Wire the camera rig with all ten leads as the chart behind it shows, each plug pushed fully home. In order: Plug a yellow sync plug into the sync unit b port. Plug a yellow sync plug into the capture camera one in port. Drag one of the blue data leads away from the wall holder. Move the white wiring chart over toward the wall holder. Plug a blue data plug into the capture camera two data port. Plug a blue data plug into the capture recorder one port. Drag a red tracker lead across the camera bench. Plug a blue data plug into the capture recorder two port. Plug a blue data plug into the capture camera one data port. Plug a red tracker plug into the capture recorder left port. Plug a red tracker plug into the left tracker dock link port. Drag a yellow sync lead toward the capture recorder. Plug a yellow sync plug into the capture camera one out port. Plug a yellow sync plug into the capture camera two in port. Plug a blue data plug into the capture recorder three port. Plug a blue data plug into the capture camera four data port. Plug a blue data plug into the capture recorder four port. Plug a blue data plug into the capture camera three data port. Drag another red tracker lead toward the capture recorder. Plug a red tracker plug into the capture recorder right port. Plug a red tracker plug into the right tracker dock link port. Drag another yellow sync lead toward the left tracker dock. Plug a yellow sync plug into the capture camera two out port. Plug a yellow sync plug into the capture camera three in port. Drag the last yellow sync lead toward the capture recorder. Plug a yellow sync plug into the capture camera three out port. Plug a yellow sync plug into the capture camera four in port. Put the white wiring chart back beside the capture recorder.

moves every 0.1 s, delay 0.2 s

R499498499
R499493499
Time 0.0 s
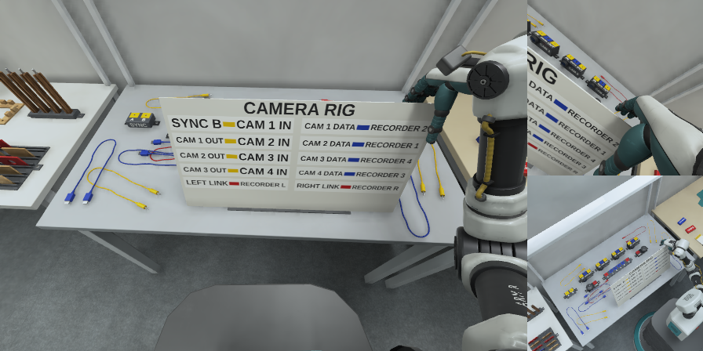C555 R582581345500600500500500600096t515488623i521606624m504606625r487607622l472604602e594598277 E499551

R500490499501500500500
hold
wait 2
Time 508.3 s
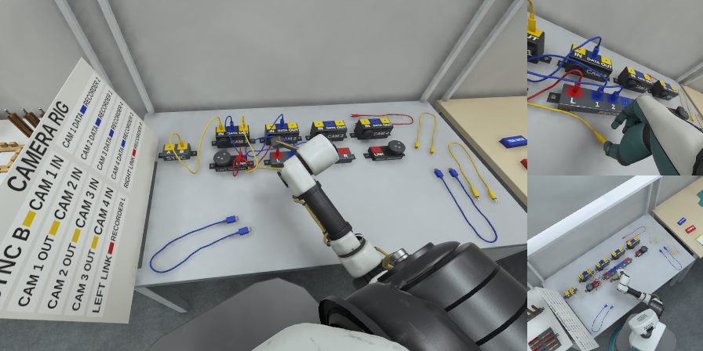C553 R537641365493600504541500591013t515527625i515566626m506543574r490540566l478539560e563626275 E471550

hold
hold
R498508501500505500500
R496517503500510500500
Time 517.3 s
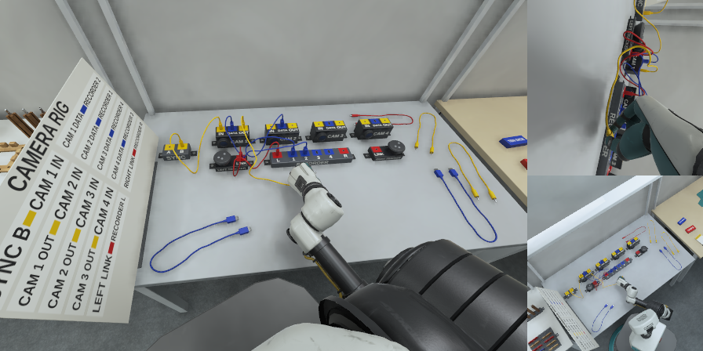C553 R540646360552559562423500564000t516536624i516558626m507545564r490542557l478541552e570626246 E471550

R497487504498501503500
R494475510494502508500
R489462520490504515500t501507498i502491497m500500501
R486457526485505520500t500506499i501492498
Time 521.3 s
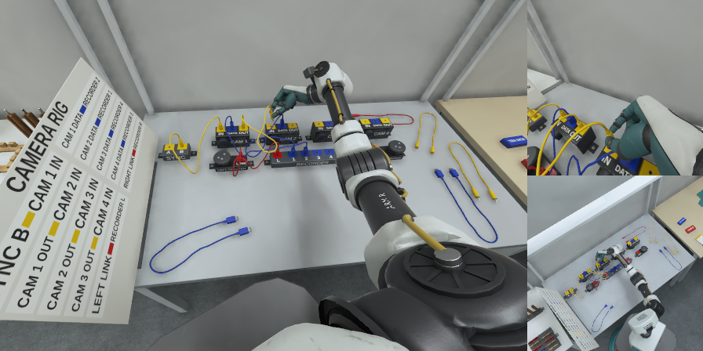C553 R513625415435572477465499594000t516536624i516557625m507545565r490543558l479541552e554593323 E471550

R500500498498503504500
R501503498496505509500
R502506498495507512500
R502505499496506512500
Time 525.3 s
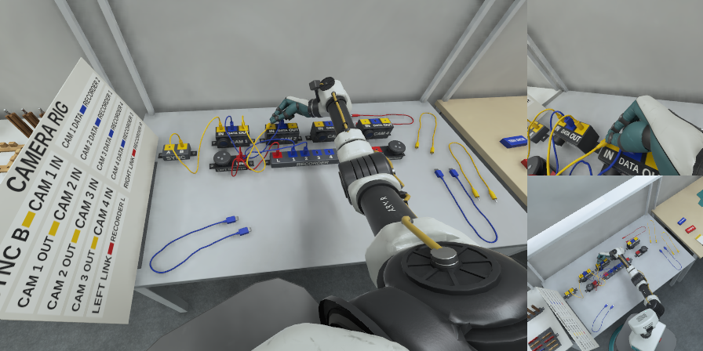C553 R514632414422559478473501596000t517541626i521550625m506544573r490541564l479539558e555595321 E471550

Rm501500497r500500497l500500498
Rm501500497r500500497l500500498
Rm500500497r500500497l500500498
Rm500500497l500501498
Rm500500497r500501497l500501498
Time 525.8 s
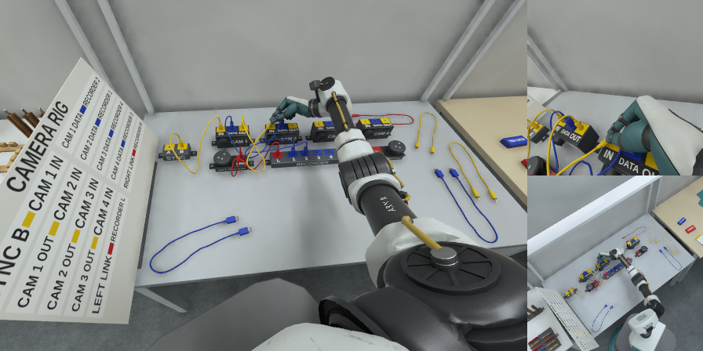C553 R514632414422559478473501596000t516541626i518550625m506545569r490540559l479540554e555595321 E471550

Rm500500497l500501498
Rm500500497
Rm500500497r499501499l500501499
Rm500500497
Rm500500497r500502499
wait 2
Rm500499498
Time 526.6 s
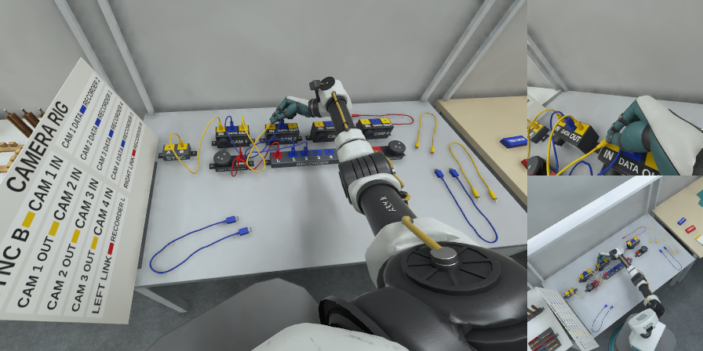C553 R514632414422559478473501596000t516541626i518550625m506546564r490543556l478542551e555595321 E471550

hold
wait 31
R498486498
R497473498501500499500t501515495i502488495m500500501r500499501l500500501
R494457498504497495500t500502498i499500499m500499506r500500503l501498503
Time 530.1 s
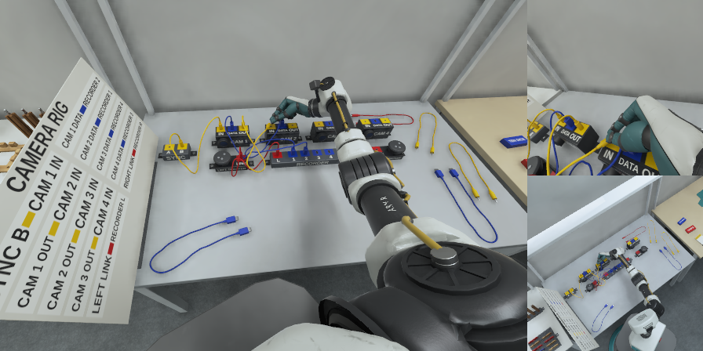C553 R513631414422559478473501596000t515541626i518550625m506545563r490543556l478542551e556595321 E471550

R493451496508494491500t500490499i498512500m500497508r500499506l501498505
R492453496514491485500t500487499i497514500m500499508r500498506l501498507
R494464496519488480500i498512500m500500506r500499504
R494472496521486477500t499494500m500500502
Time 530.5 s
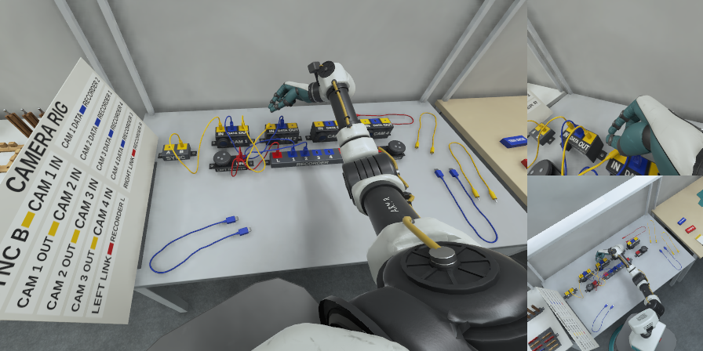C553 R512615414431569479467495594002t516534625i517560625m506543571r490542562l479539556e557595321 E471550

R494476495521486476500m500500502r500500502
R492481492521486476500l500500501
R491486489521486477500r500500502
R489493486521486477500r500499501
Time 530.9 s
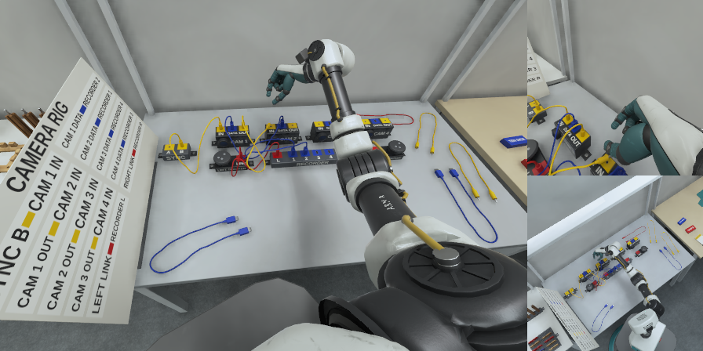C553 R511607413459591492448484584011t515528625i516565625m506543574r490541564l479539559e553594322 E471550

R489500486521486477500r500499501
R491508488521486476500
R493513491521486476500
R494517493521486476500
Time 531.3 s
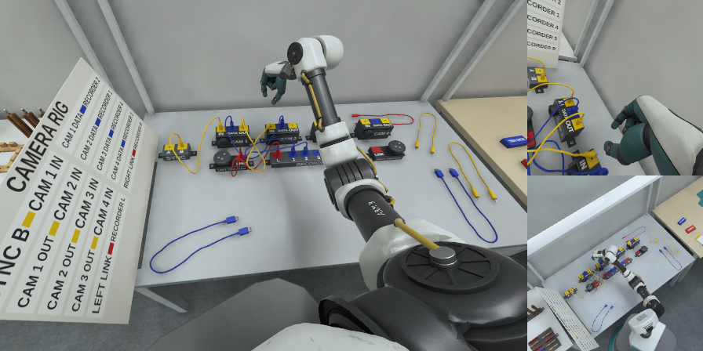C553 R508607409489598514428483567012t515528625i516566625m506543574r490540566l479539560e547601319 E471550

R495519494521486477500
R496521494520487478500
R498523495518488480500
R498524496513491485500
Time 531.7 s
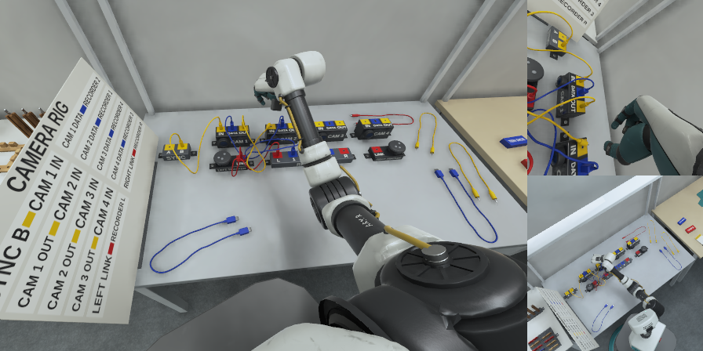C553 R508615408514590540413492549012t515528625i516566625m506543574r490540566l479539560e540609312 E471550

R499523497509494490500
R499515498505497495500
hold
R499499499
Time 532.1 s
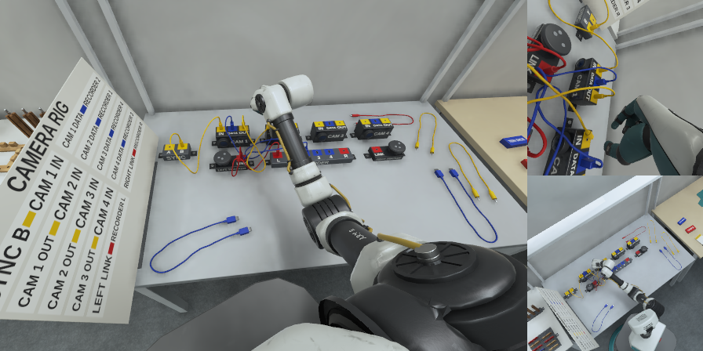C553 R508624408523581554408500540012t515528625i516566625m506543574r490540566l479539560e538615305 E471550

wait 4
R500498499
R500498500
hold
R500498499
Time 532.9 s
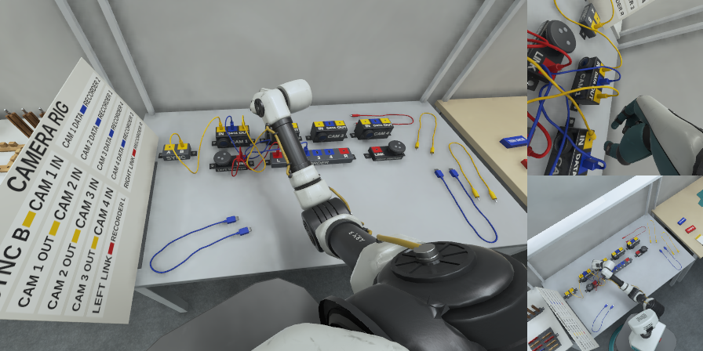C553 R508624408523581554408500540012t515528625i516566625m506543574r490540566l479539560e538615305 E471550

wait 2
R503503506502493499500
R506508512503487498500
R507514511503489499500
R503516504502495500500
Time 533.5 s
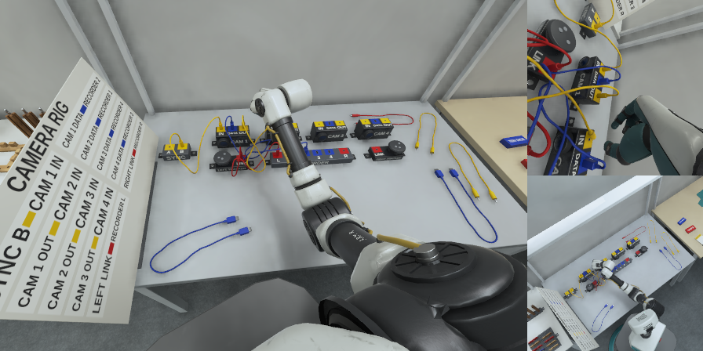C553 R508625410521580556406500535012t515528625i516566625m506543574r490540566l479539560e541614307 E471550

R499517497
R498515493
R498512492
R498509493
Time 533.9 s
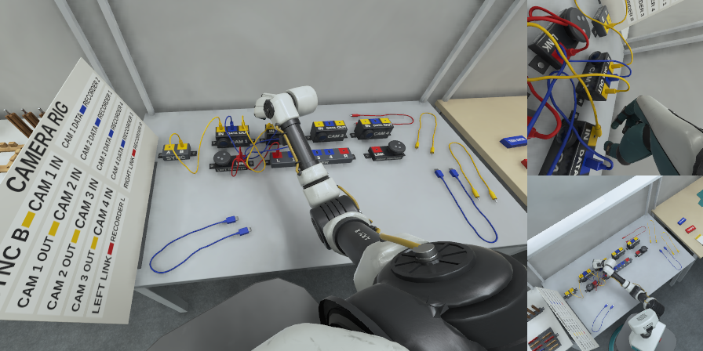C553 R509632412517579559404500528012t515528625i516566625m506543574r490540566l479539560e543615305 E471550

R498505495
R499502497
R499500498
hold
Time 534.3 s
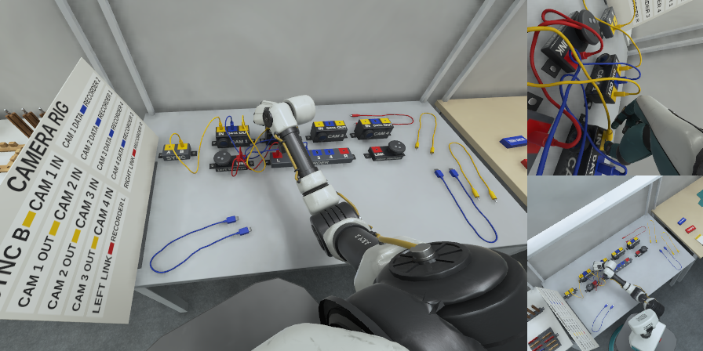C553 R509635410517579559404500528012t515528625i516566625m506543574r490540566l479539560e543617303 E471550

hold
hold
Rt501506500i500496500
hold
Rt500506500i500495500
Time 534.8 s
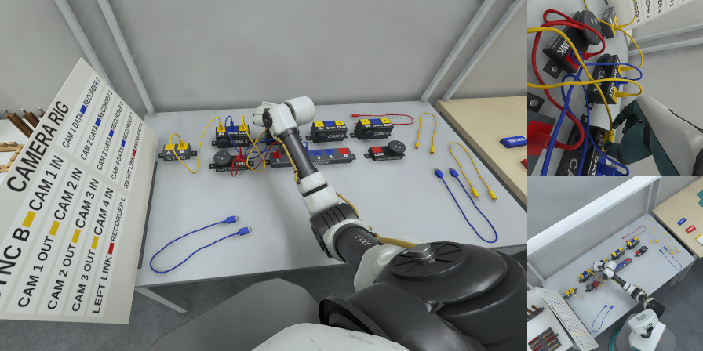C553 R509636410517579559404500528010t515529625i516565625m506543574r490540566l479539560e543617303 E471550

Rt500505500i500495500
Rt499505500i500495500
Rt500503500
Rt501506498i501494498m500500499l500500499
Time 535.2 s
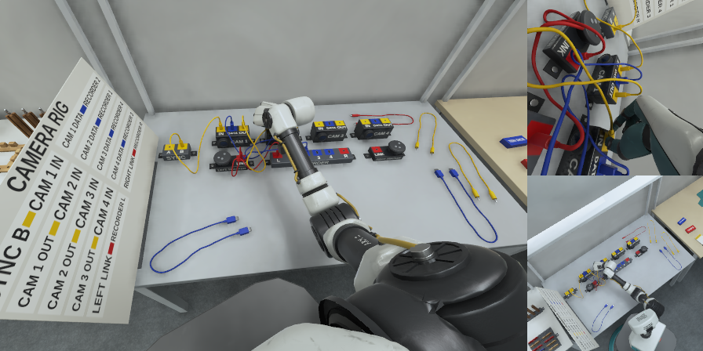C553 R509636410517579559404500528001t515535625i516560626m506543574r490540566l479539560e543617303 E471550

Rt502513495i502488495m500500497r500500497l500500497
Rt502518493i503483493l501500497
Ri503484494m500500497r500500497
Rm500500497r500500497l501501497
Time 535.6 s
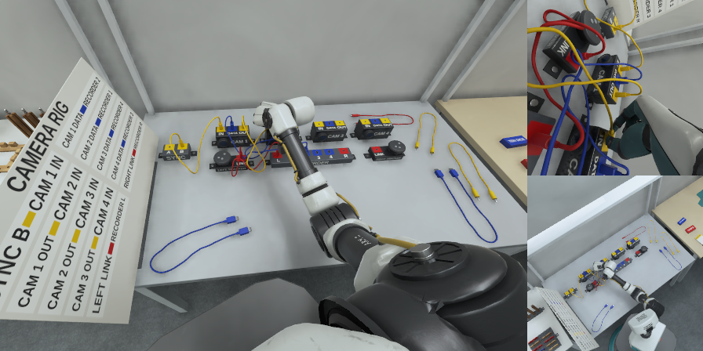C553 R509636410517579559404500528000t515537624i516558625m506543572r490540563l479539557e543617303 E471550

Ri503484494m500500497
Rm500500497r500500497l500500498
Rm500500497r500500497l500500498
hold
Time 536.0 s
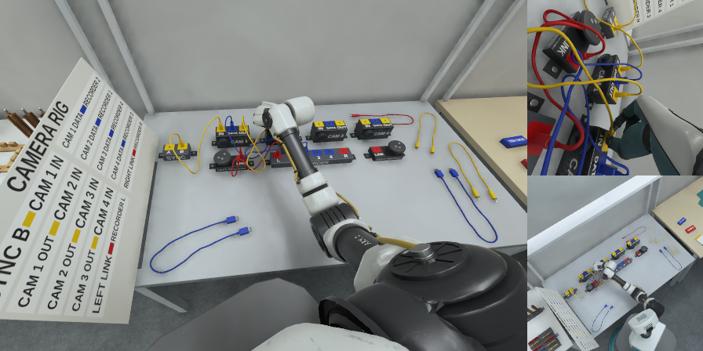C553 R509636410517579559404500528000t515537624i517558625m506543568r491540560l479540554e543617303 E471550

R500497498m500500497r499501498l500501498
R500495498
R500491500
R500488502m500501498r500501499l500501499
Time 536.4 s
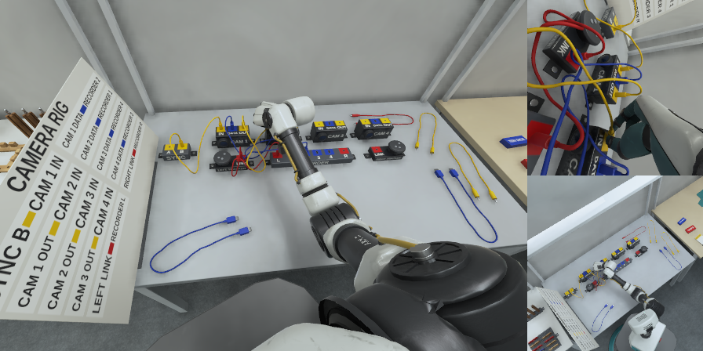C553 R509635410517579559404500528000t515537624i517558625m507544565r490541558l479541552e543617303 E471550

R501483505
R501482505
R501486504t503516494m500501499r500501499
hold
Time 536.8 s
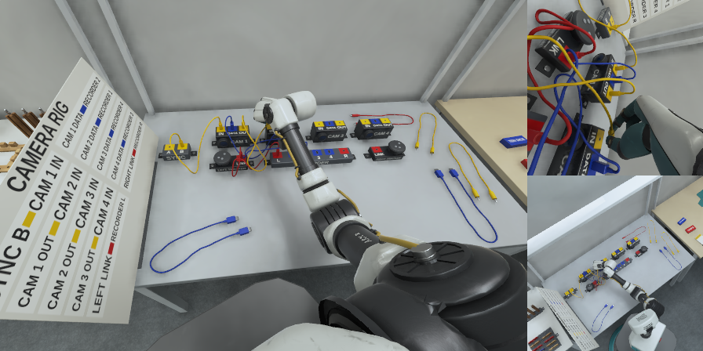C553 R509630412517579559404500528000t515537624i517558625m507545563r490541557l478542551e543615305 E471550

hold
hold
R500487500499501501500
R500475501497502502500
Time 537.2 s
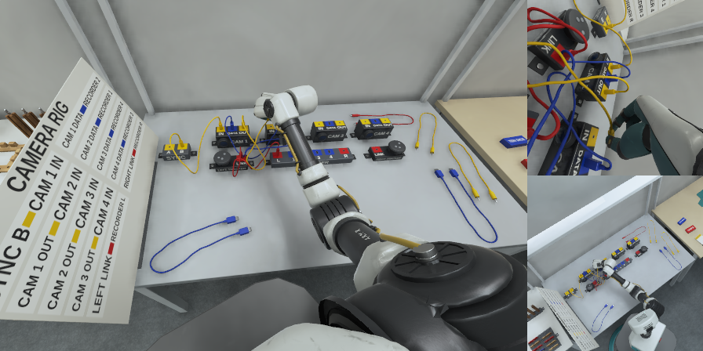C553 R509629412517579559404500528000t516537624i517558625m507545562r490542556l478542551e543614306 E471550

R500458503493506507500
R501452503488510511500
R502446503483514516500
R503447502481516518500
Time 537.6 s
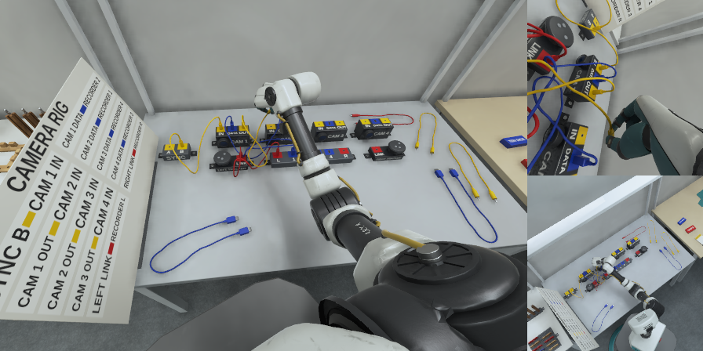C553 R509617413515585551407495535000t516537624i517558625m507545562r490542556l478542551e542609312 E471550

R503448502480517519500
R504452502480517519500
R505464502479517519500
R507482501479517519500
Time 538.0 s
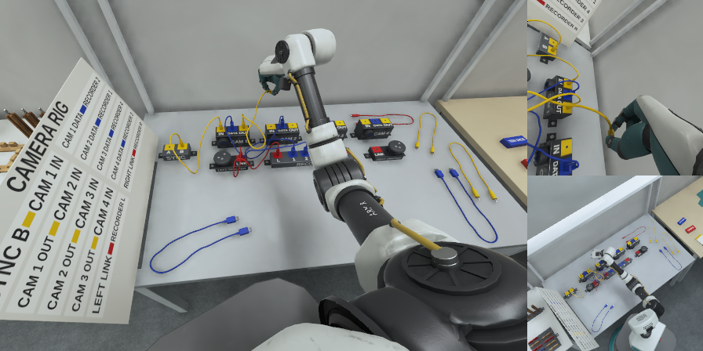C553 R510598413500597526419485557000t516537624i517558625m507545562r490542556l478542551e543596323 E471550

R507507501479517519500
R507528501480517519500
R505543501480517519500
R505547501481517519500
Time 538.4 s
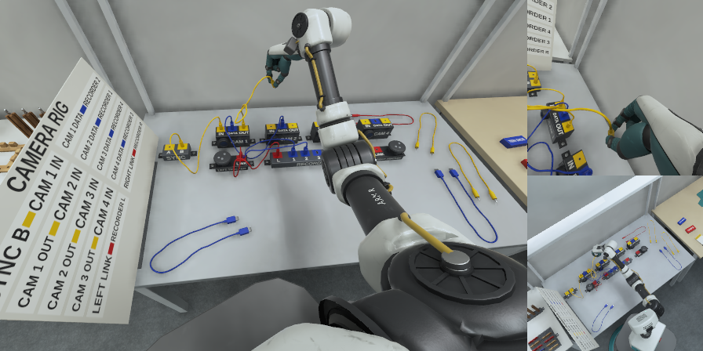C553 R512599413478598501438486577000t516537624i517558625m507545562r490542556l478542551e547592325 E471550

R504546501482516518500
R504544500484514516500
R502537499488510511500
R502528499492507507500
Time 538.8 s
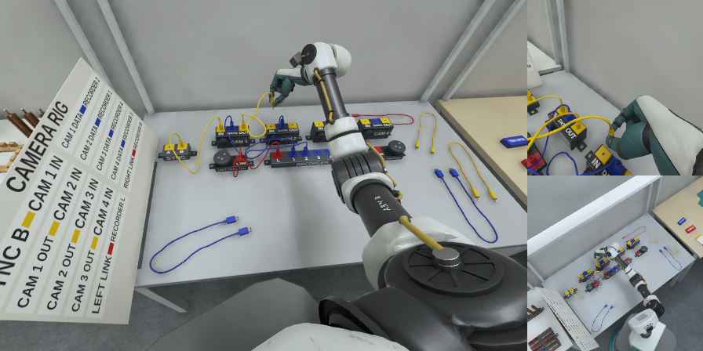C553 R513617414454587485459494591000t516537624i517558625m507545562r490542556l478542551e552596321 E471550

R500515499
hold
hold
Rt504516494r500501500
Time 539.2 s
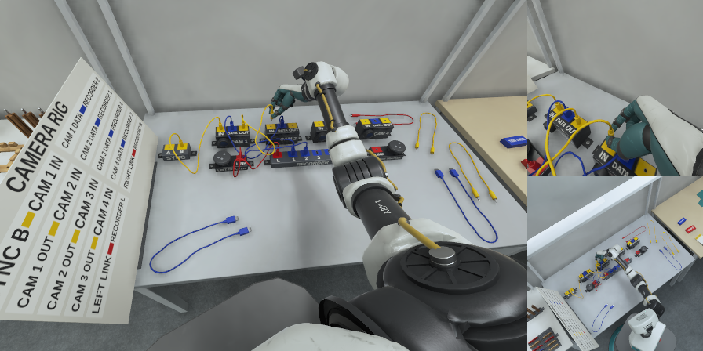C553 R513625414447583482465498594000t516537624i517558625m507545562r490542556l478542551e553597320 E471550

hold
hold
hold
hold
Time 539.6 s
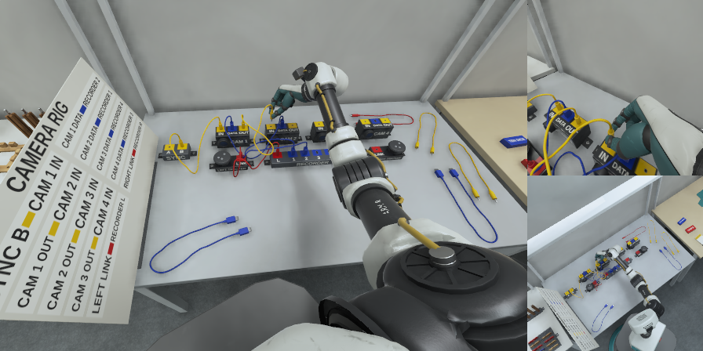C553 R513625414448583482465498594000t517537624i517558625m507545562r490543556l478542551e553597320 E471550

hold
hold
R500503498500500501500
R500509498500501502500
R500511498
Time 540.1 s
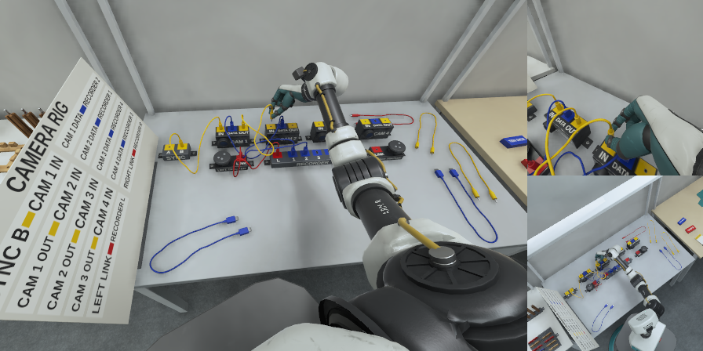C553 R513625414447583482465498594000t517537624i517558625m507545562r490543556l478542551e553597320 E471550

R500508498500500501500
R499505498
R499504498
R499503499
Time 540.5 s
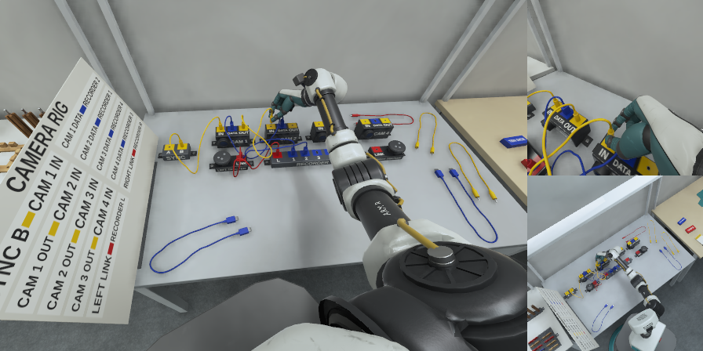C553 R513630413446582482465498594000t517537624i517558625m507545562r490543556l478542551e553598319 E471550

R500502499
R500501499
R500501498
hold
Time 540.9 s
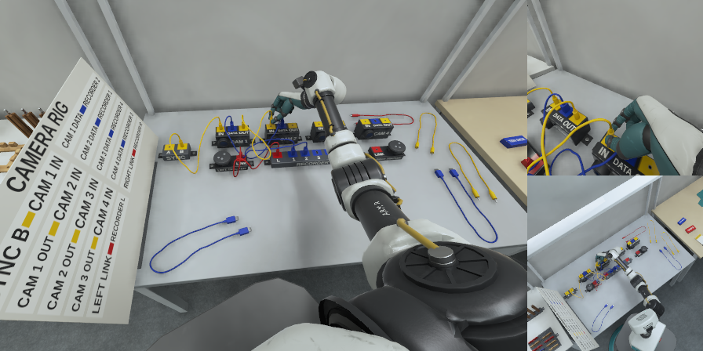C553 R513631414446582482465498594000t517537624i517558625m507545562r490543556l478542551e552598320 E471550

R499501498
hold
hold
hold
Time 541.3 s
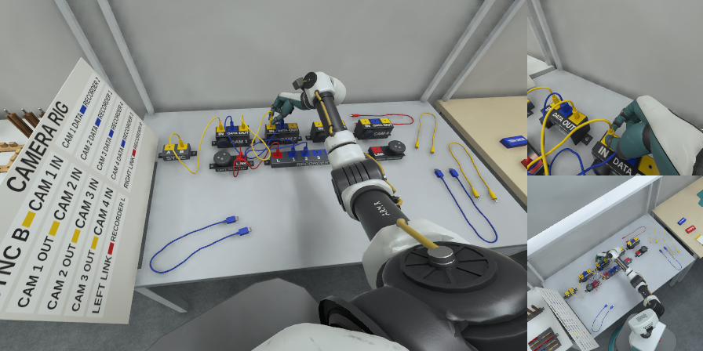C553 R513632414446582482465497594000t517537624i517558625m507545562r490543556l478542551e552598320 E471550

R500502498t501515494
R500505498
R500506498
R500505497
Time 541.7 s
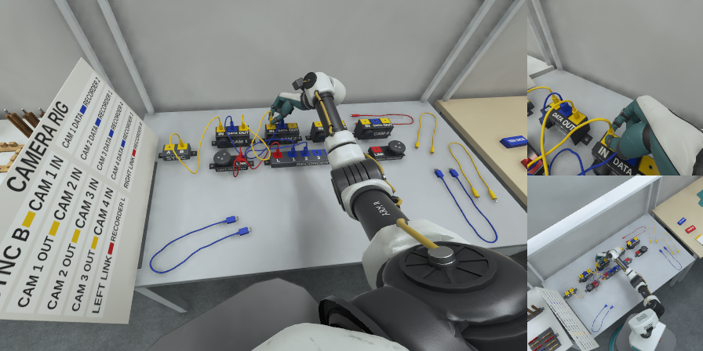C553 R513632414446582482465497594000t517537624i517558625m507545562r490543556l478542551e552598320 E471550

Rt500515495
hold
hold
hold
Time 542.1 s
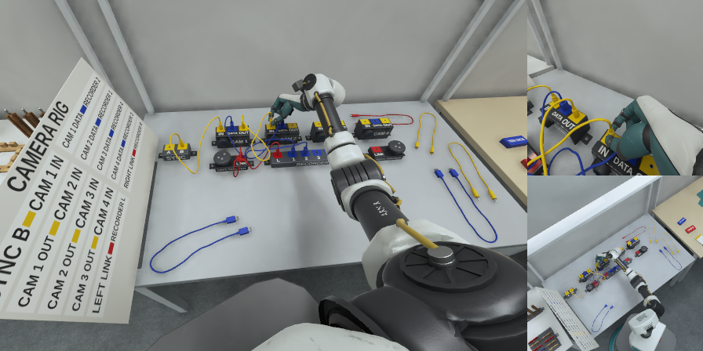C553 R513633414445582482465497594000t517537624i517558625m507545562r490543556l478542551e552599320 E471550

R500504498
R500505498
R500505498
hold
R500505498
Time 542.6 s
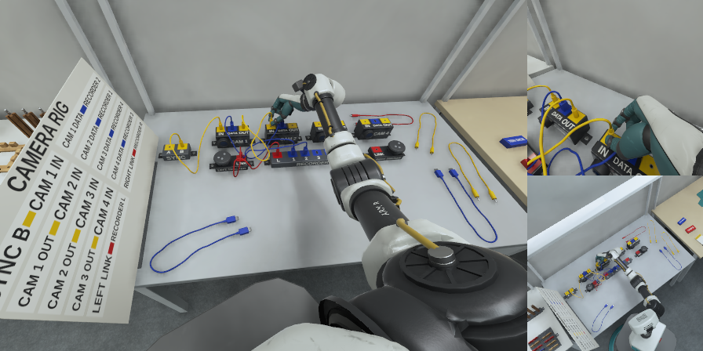C553 R513633414445582482465497594000t517537624i517558625m507545562r490543556l478542551e552598320 E471550

hold
hold
hold
R500501498t499513495i501487495m500499501
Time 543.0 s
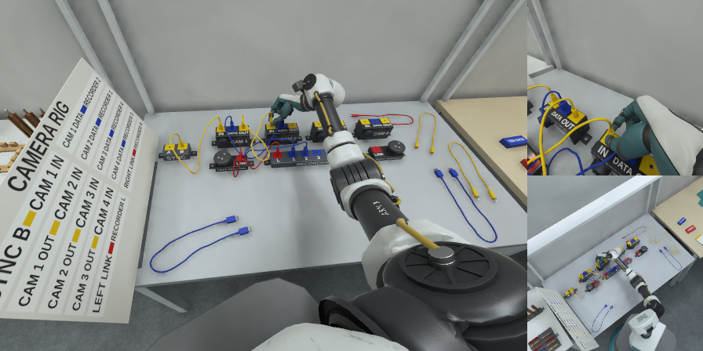C553 R513634414445582482465497594000t517537624i517558625m507545562r490543556l478542551e551598320 E471550

R499498499500500498500t499505498i500495498m500501503r499500503l500499501
R498493499503500489500t498495500i498504500m500499509r500497506l501498506
R495489497506500479500t499492500i499507500m500499507r500498505l500498505
R493484496509500472500t499492500i499507500
R493483496509500473500i499504500m500500502r500500502l500500502
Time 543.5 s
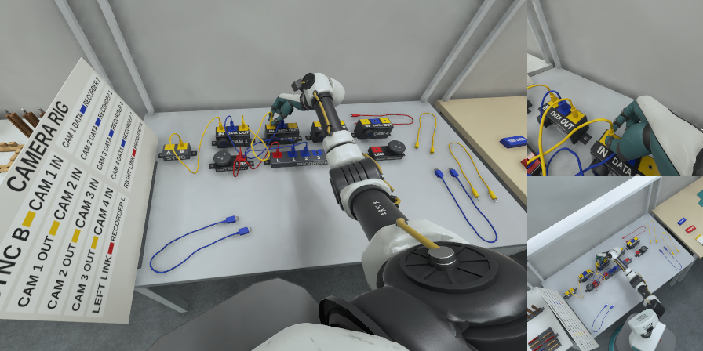C553 R513633414452586484465498594004t516534624i516560625m507544568r490541561l479540555e549600319 E471550

R495488497507501481500t500498500m500500502r500500502
R498494498m499500502r500500502l501500502
Rm499500502r500500502
Rr500500502l500500502
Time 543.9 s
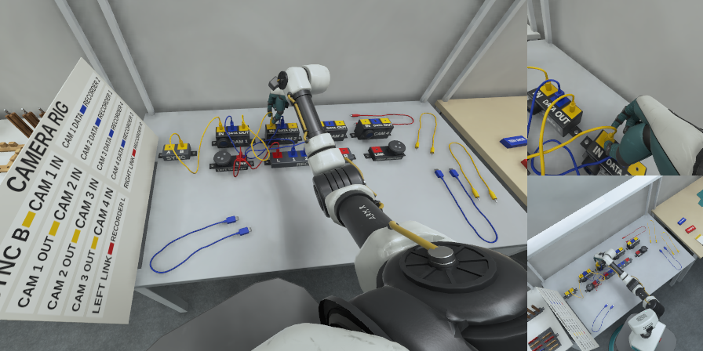C553 R512629414480598493465499594012t515528624i515566625m507544572r490541563l478539558e542603318 E471550

Rm500500502l500500501
R500498499t500504500i501496500
R500498500
Rt500504500i500496500
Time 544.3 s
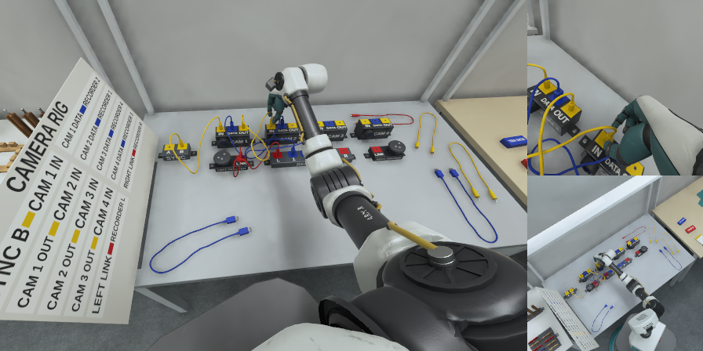C553 R512629414480598493465500594012t515528624i515566625m506544574r490541565l478539559e542603318 E471550

R501498500t500503500i500496500
Rt500503500i500496500
Rt500503500i501496500
Rt499503500i500496500
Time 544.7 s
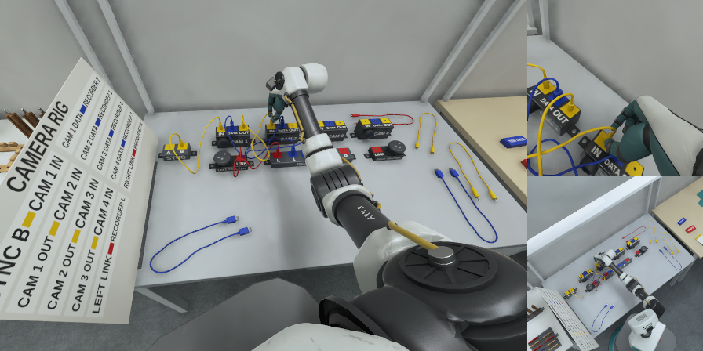C553 R513629414480598493465500594005t515533624i516560625m506544574r490541566l478539559e542602318 E471550

Rt499503500i500496500
R499500498t500504500i500496500
R499504496t500504500i500495500
R499508495t501502499i501496499
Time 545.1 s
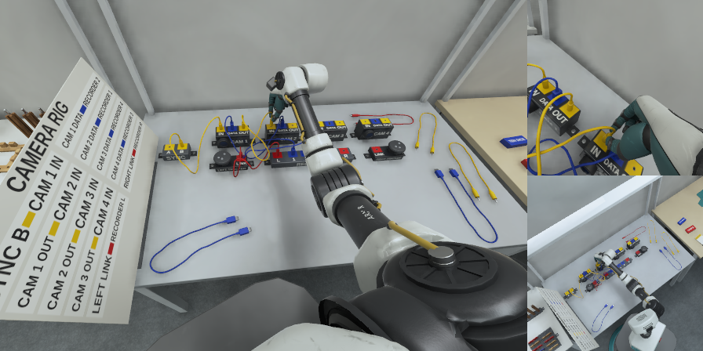C553 R513629414480598493465500594000t515536624i516556626m506544574r490541566l478539559e542602318 E471550

R499510496t501509497i502490496m500500498r500500498l501500498
R500514497t501507498i502492497m500500497r500500497
R500517497m500500497l500500498
R500518496m500500497r500500498l500501498
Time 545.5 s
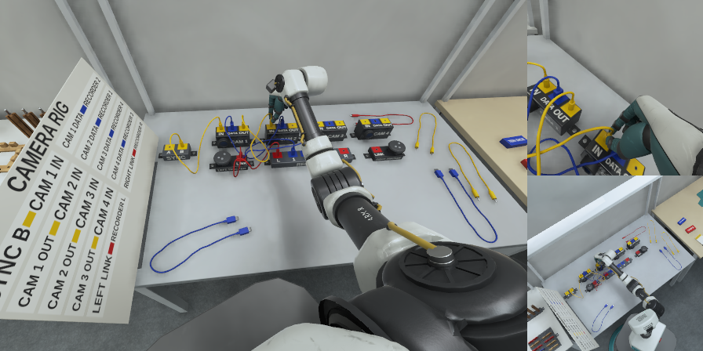C553 R512630414480598494465498594000t515537624i517554625m506544573r490541564l479539558e542603318 E471550

hold
hold
R500505498t500505499i500494498
R500498499t500502499i500498499
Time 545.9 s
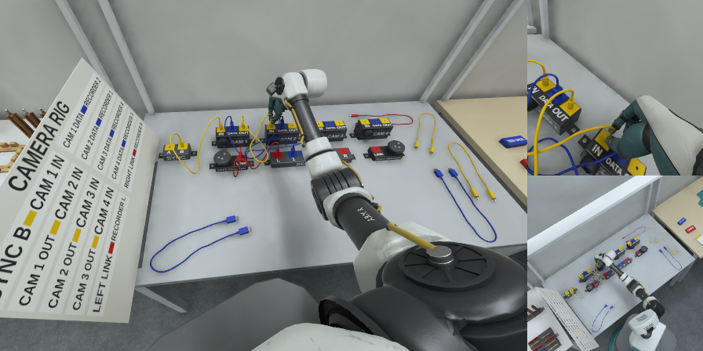C553 R512631415480598495465497594000t515537624i517554626m506544570r490541562l479540556e542603318 E471550

R500497499t500499500i500501500
Rt500497500i500503500
Rt500495500i500505500
Rt501489500i499512500m500500502r500500502l500500502
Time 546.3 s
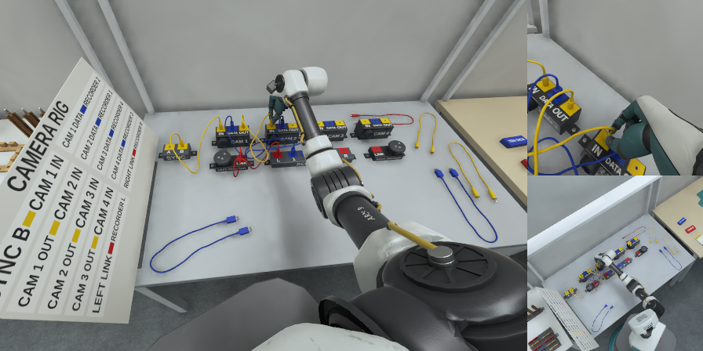C553 R513631414480598493465499594000t515536624i517555626m506544570r490541562l479540556e542603318 E471550

Rt500493500i498511500l500499502
Ri498506500m500500502r500500502l500499503
Ri499501500m500500502r500500502
R500492499t500497500i500502500m500500502
